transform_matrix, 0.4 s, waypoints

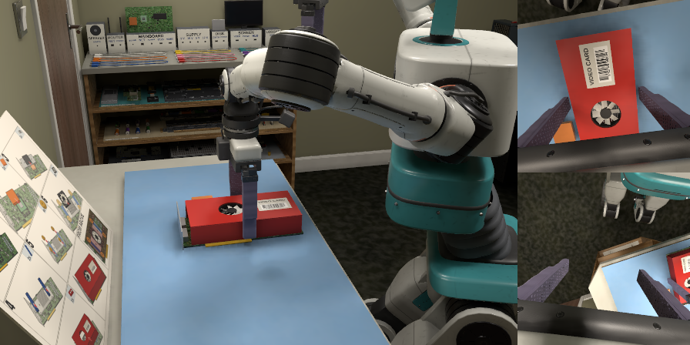R 339 -155 1126, 0 0 -100, 0 100 0, 128. L 403 197 893, 0 0 -100, -46 89 0, 128. Base. Camera 137 1061 1393, 24 -88 -41, -97 -26 0
right matrix: -1.000 0.000 0.000 0.339 0.000 1.000 0.000 -0.155 0.000 0.000 -1.000 1.126; gripper: 0.128
left matrix: -0.887 -0.462 0.001 0.403 -0.462 0.887 -0.001 0.197 0.000 -0.002 -1.000 0.893; gripper: 0.128
base: 0.000 0.000 0.000

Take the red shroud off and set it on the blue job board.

left matrix: -0.885 -0.466 0.000 0.404 -0.466 0.885 -0.001 0.197 0.000 -0.001 -1.000 0.891; gripper: 0.095
